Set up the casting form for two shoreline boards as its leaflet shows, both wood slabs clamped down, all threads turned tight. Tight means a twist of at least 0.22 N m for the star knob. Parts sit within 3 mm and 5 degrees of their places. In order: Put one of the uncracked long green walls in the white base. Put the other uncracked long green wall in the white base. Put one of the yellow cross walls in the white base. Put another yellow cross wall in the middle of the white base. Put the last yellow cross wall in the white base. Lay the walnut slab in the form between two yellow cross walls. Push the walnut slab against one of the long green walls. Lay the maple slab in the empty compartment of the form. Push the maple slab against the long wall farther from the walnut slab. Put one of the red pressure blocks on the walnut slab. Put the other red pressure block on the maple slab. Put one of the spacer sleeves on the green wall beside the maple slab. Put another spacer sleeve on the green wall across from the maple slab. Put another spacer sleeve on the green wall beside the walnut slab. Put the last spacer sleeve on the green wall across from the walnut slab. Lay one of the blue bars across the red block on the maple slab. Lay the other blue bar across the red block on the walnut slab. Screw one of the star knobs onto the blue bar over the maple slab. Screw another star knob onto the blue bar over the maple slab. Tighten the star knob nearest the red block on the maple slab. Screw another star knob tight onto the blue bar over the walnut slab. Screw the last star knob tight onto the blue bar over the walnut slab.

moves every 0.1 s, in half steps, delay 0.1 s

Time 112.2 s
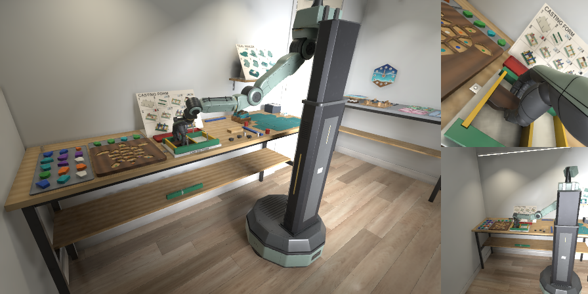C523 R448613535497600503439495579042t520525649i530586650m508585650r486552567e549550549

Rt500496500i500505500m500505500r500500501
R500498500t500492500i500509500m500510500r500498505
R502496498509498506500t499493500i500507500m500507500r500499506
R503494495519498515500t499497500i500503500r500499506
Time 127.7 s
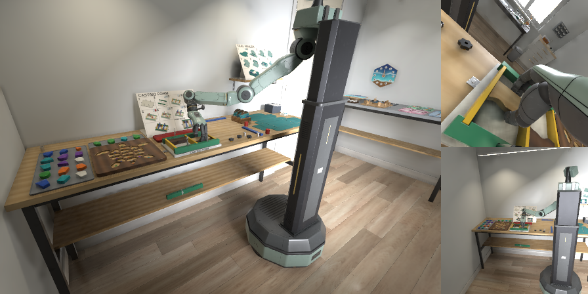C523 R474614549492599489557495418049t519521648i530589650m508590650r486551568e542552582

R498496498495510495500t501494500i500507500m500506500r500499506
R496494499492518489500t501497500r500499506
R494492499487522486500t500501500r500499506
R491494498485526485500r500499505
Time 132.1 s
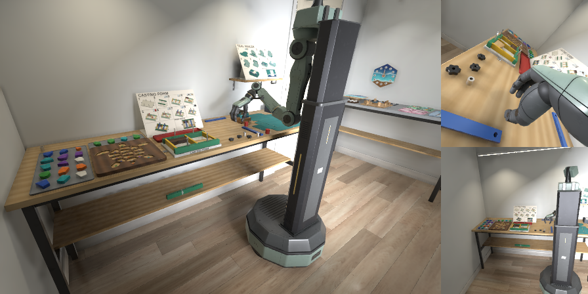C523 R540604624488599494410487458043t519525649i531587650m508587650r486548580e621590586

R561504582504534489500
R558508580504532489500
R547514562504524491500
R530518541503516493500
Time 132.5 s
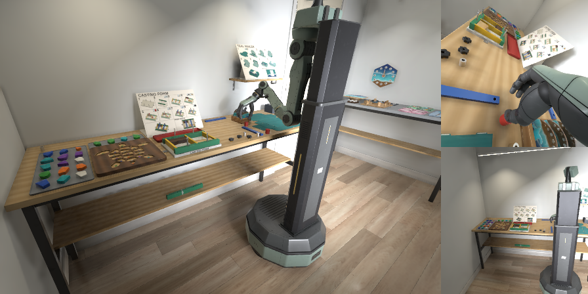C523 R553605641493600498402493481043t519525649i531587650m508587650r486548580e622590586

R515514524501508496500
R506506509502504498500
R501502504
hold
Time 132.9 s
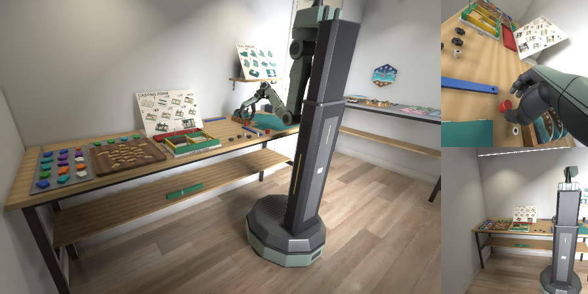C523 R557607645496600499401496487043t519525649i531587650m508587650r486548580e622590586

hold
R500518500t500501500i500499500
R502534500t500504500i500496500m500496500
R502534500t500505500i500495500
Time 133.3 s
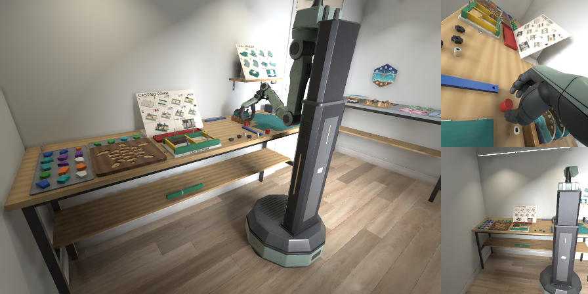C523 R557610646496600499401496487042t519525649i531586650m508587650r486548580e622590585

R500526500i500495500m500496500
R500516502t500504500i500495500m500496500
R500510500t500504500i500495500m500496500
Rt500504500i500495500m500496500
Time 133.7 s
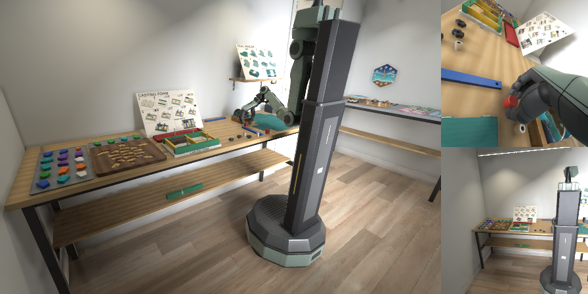C523 R557615646496600500401496487031t520531649i531580650m508582650r486548580e623590583

Rt500504500i500495500m500496500
R500500500t500504500i500495500m500496500
Rt500499500i499500500m500496500
Rm500499500
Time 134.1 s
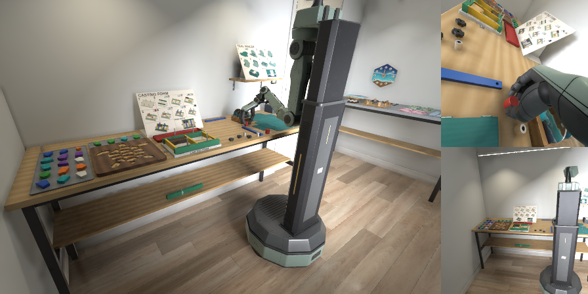C523 R557615646496600500401496487024t520533649i531576650m508577650r486548580e623590583

R500496500t500507498i499496499m500499499r500500499
R500478500t501513497i499493498m500497498r500500496
R498454498t501513497
R493428493m500496499r500500496
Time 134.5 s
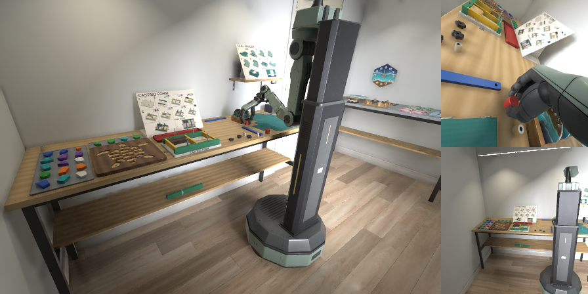C523 R557612645496600500401496487022t519534648i531575650m508577649r486549577e623590583

R483410487500496500500i499493498r500500497
R463418468500490500500t501512497m500495499r500500497
R441436450498488500500t502514497i499492498m500495498r500501497
R427462437498484500500t502515496m500494497r500501497
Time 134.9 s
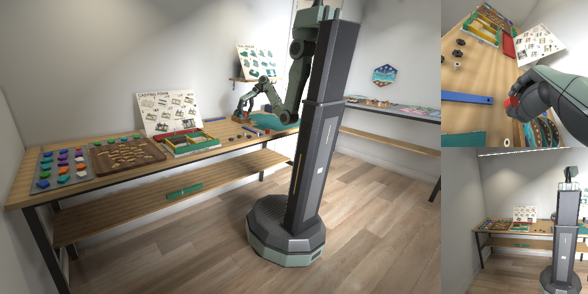C523 R551594640496600500402496483022t519535648i531575650m508576650r486549573e619590591

R421484430498482500500i499491497r500501497
R419494428498482500500m499494498r500501497
R417494429498482502500r500501497
R417496429498482502500
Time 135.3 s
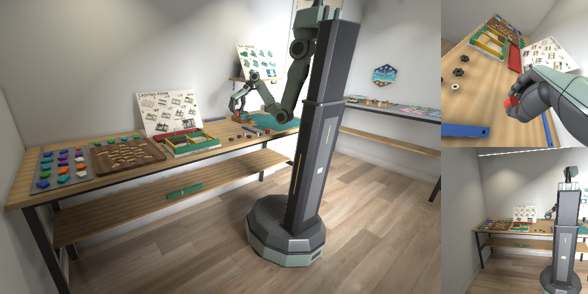C523 R533590625497600499405497470021t519535648i531575650m508576649r486550569e612590595

R419496428498482502500i498492498r500501498
R416496427498482502500
R416496427498482502500
R416496427498482502500
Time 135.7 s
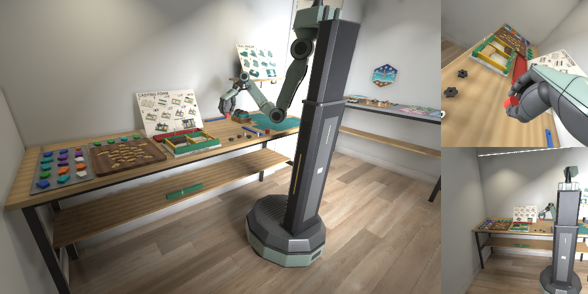C523 R515589609497600499410496457021t520535648i531575650m507576649r486551567e602588596

R419496428500482502500
R417496429498482502500
R417496429498482502500
R417496429498482502500
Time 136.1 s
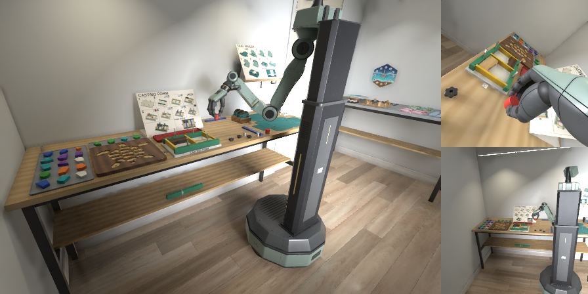C523 R497588592497600498417496445021t520535648i531575650m507576649r486551567e588584596

R419496428498484502500
R419496428498484502500
R419498428500482502500
R417496429500482502500
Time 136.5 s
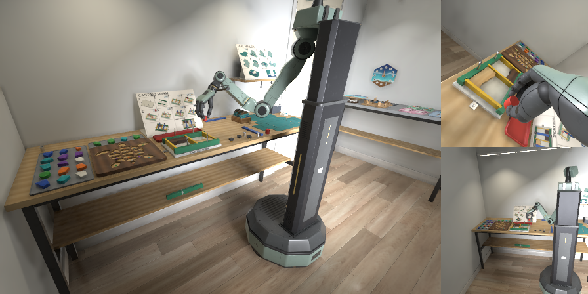C523 R477587574498600498426497433021t520535648i531575650m507576649r486551567e569576592

R416496427498482502500
R416496427498482502500
R419498430498482502500
R424504435498484502500
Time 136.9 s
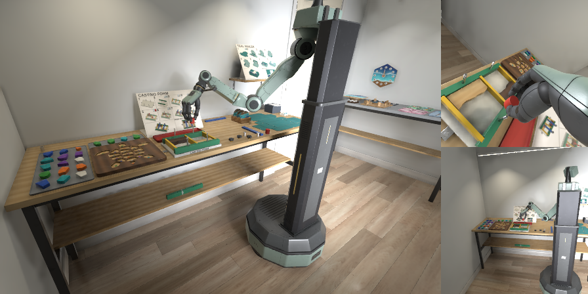C523 R460586560498600497435497424021t520535648i531575650m507576649r486551567e557567587

R431510440498486502500
R441528448501488504500
R451554459501490504500
R466568470498492502500
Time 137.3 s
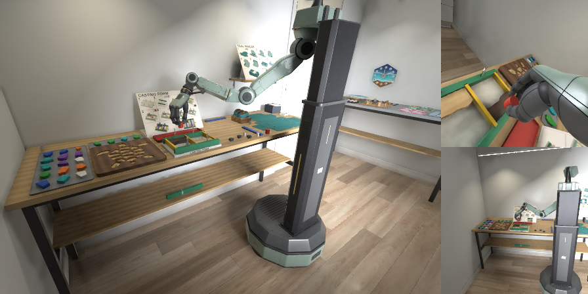C523 R446591547498600497444497417021t520535648i531575650m507576649r486551567e544555582

R481560485
R493544495
R500526500
hold
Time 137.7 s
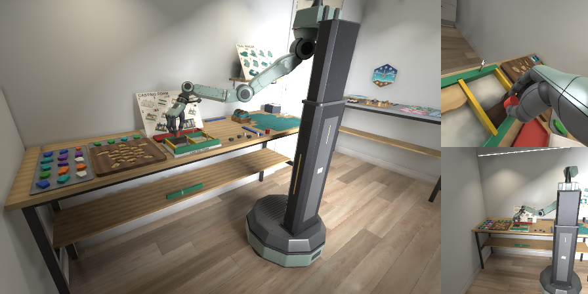C523 R442602544498600496446496416021t520535648i531575650m507576649r486551567e541551580

R500504502
hold
Ri499490497m501495498
hold
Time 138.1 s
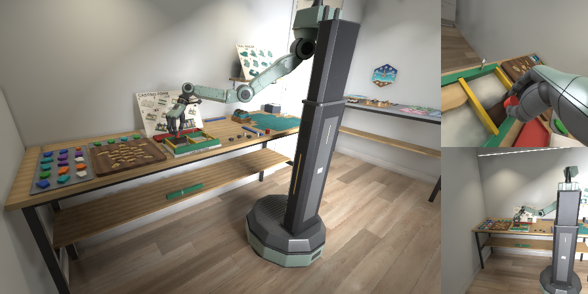C523 R442603544498600496446496416021t520535648i531575650m507576649r486551567e542551580

hold
R502508498501500504500
R503518495503500506500
R503518495503500504500
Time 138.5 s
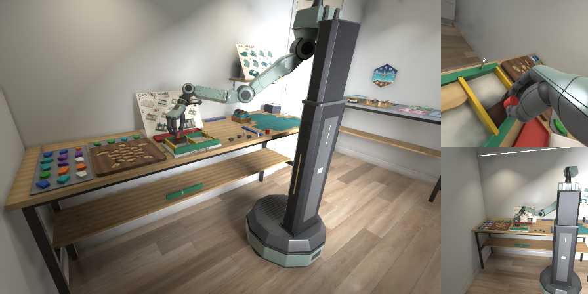C523 R443605544495600497446495416021t519535648i531575650m508576649r486551567e543553580

R502510498
R502506500
hold
Rt502512497i498492497
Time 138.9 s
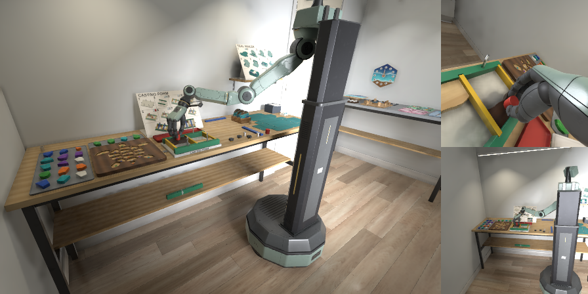C523 R443606544495600498446495416021t519535648i531575650m508576649r486551567e544554580

hold
Rt501509498i498494498m500497499
Rt500503500i500498500m500499500
R500500500t500500499i501500500m500501500
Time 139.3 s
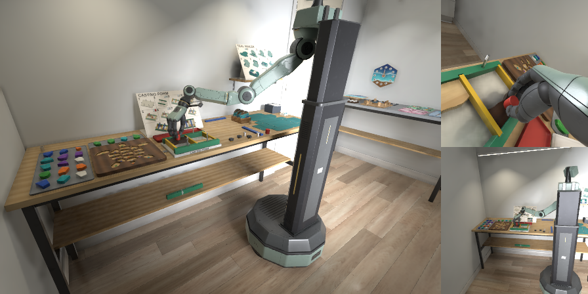C523 R443606544495600498446495416022t519535648i531575650m508576649r486551567e544554580

Rt500499500i501501500
R500500500i500501500m500501500
Rt500499500i499501500m500501500
R500498502t500498500i499503500m500503500
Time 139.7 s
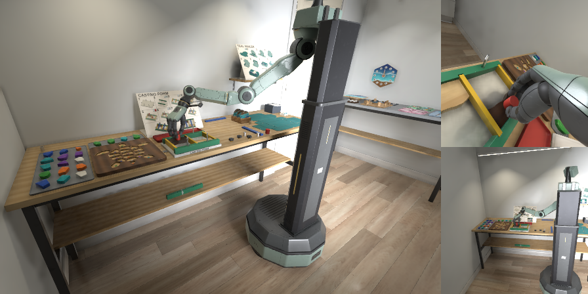C523 R443606544495600498446495416025t519533649i532576650m508578650r486551567e543554580

Rt500493500i499509500m500508500r500499504
R500498500t500492500i500511500m500509500r500497507
Rt500495500i500508500m500506500r500498509
R500496500r500499507
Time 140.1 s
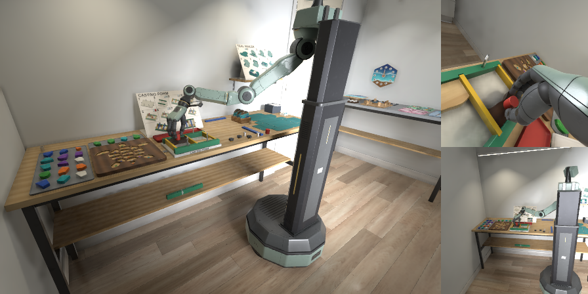C523 R443606544495600498446495416041t519526649i531586650m508586650r486549572e544554580

R502480502r500500505
R509464504500502500500r500500503
R524460510500510500500r500500502
R537462513500516500500
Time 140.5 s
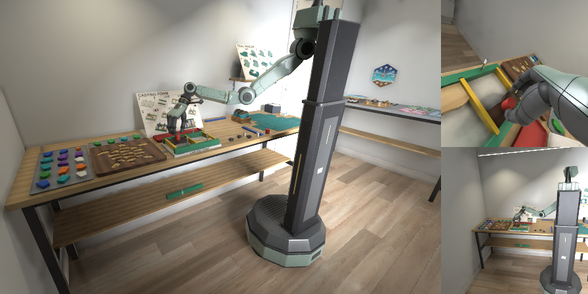C523 R444601544494600498444495417043t519525648i531587650m508587650r486549579e544555580

R546466515500520500500
R555476520500522500500
R562490525500526500500
R569498527502530500500
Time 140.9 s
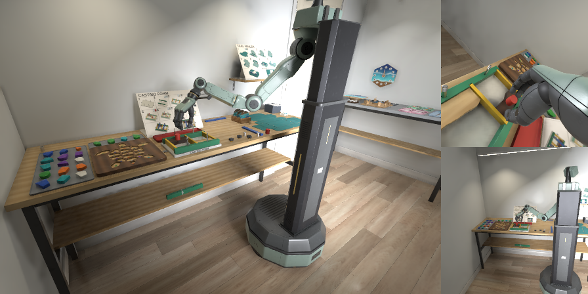C523 R455594549493600499432494427043t519525648i531587650m508587650r486549579e555565581

R575502528502532498500
R579504529502532498500
R581506531502534500500
R579506531502534500500
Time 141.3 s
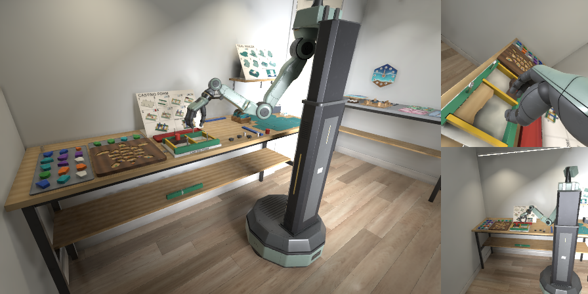C523 R472594555493600501416494446043t519525648i531587650m508587650r486549579e572577581

R579506531502534498500
R579504531502534498500
R579504529502534498500
R579506529502534498500
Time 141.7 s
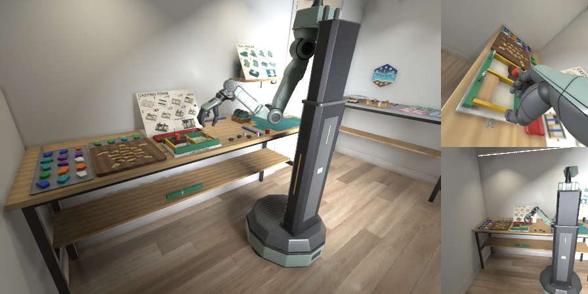C523 R489595562493600503405494470043t519525648i531587650m508587650r486549579e590585582

R579506531502534498500
R578508532502532500500
R577510530502532500500
R566514526502528498500
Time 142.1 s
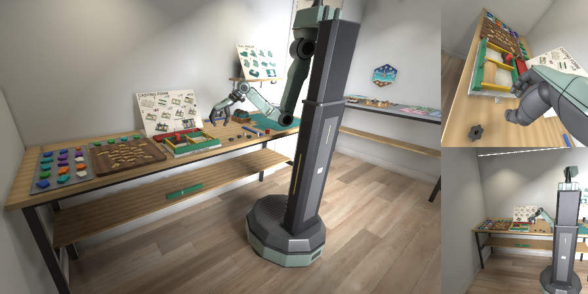C523 R507596569494600505400494495043t519525648i531587650m508587650r486549579e608589583

R549518519502520498500
R527518511502512498500
hold
R500502500
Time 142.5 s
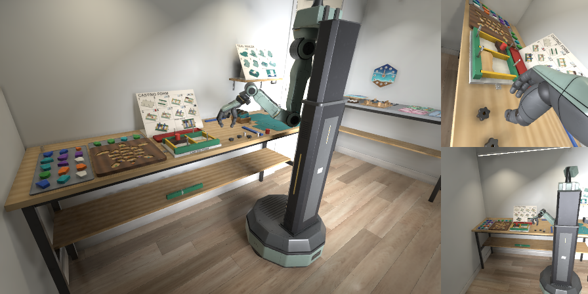C523 R516600573495600506401495509043t519525648i531587650m508587650r486549579e620590585

hold
hold
hold
R500502500
Re508488500
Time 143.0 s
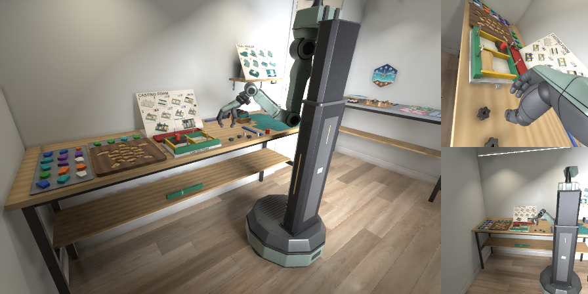C523 R516600573496600506400495508043t519525648i531587650m508587650r486549579e620590585

Re513478504
Re517474503
Re519472502
Re519466504
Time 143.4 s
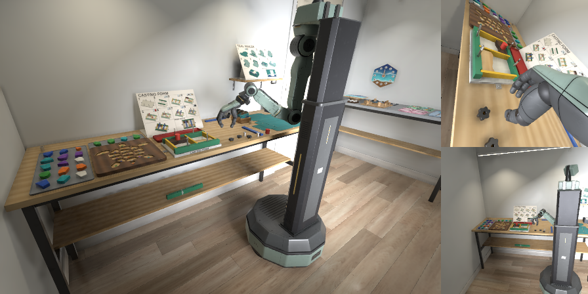C523 R516600573496600506400495508043t519525648i531587650m508587650r486549579e622587585

Re521462504
R500502500e521460504
Re519460504
Re517460503
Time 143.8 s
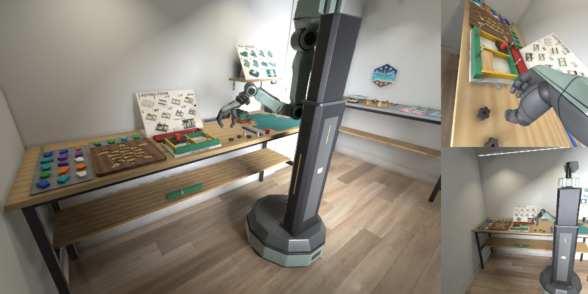C523 R516600573496600506400495508043t519525648i531587650m508587650r486549579e626578586

Re517460503
Re515460503
Re513460504
Re511462502
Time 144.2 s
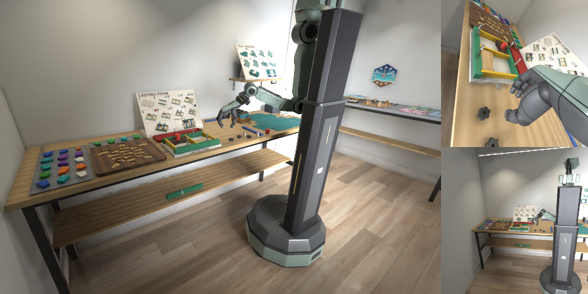C523 R516600573496600506400495508043t519525648i531587650m508587650r486549579e630567587

R500498500e509468502
Re506474501
Re506480501
hold
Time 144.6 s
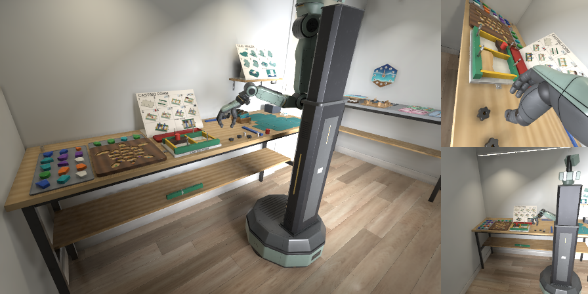C523 R516600573496600506400495508043t519525648i531587650m508587650r486549579e631562587

R502498500
hold
hold
hold
R518500509500510500500
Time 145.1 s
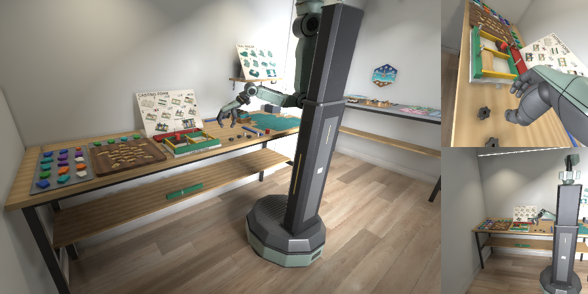C523 R516600573496600506400495508043t519525648i531587650m508587650r486549579e632561587

R538500517500520500500
R560502523502526500500
R577504530502532500500
R582506533500534500500
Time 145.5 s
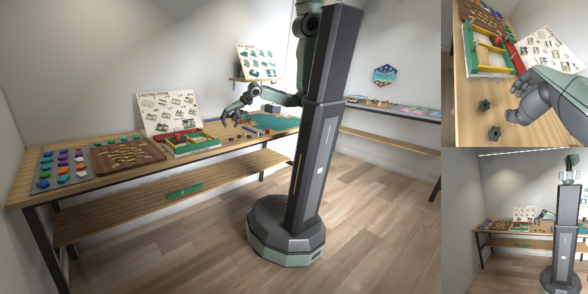C523 R524600576497600507402495521043t519525648i531587650m508587650r486549579e639560589

R582506533502536498500
R579506531502536498500
R579506531502534498500
R581506531502534498500
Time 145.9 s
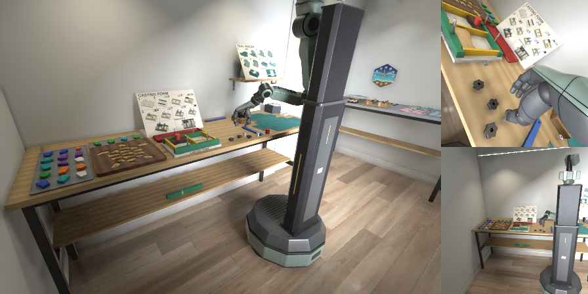C523 R542601583499600508412495547043t519525648i531587650m508587650r486549579e653556596

R584506533502536498500
R582506533502536498500
R582506533502536498500
R581506531500536498500
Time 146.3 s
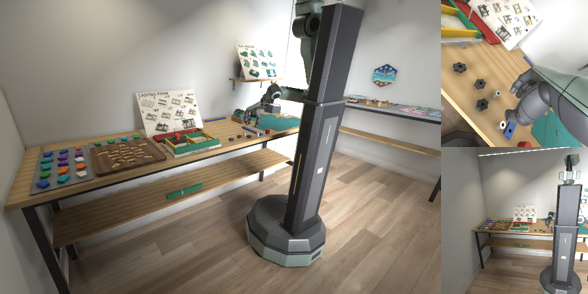C523 R563602592502600509430495571043t519525648i531587650m508587650r486549579e664550607

R581506531499536496500
R582510533501534496500
R579514531502532498500
R560516523502526498500
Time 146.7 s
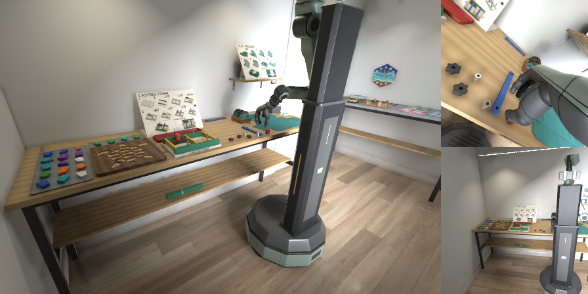C523 R579604598504600508449495586043t519525648i531587650m508587650r486549579e669545615

R538518515499518496500
R520514506499510496500
R508506500
R504502499
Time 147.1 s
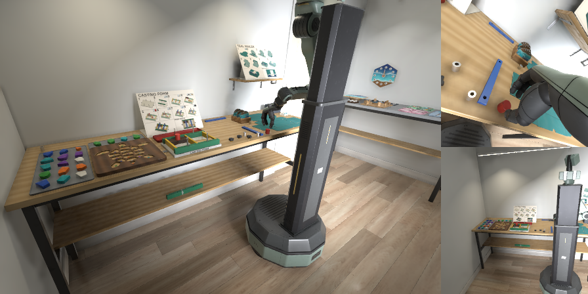C523 R589607602506600507462496592043t519525648i531587650m508587650r486549579e672542619

hold
hold
hold
hold
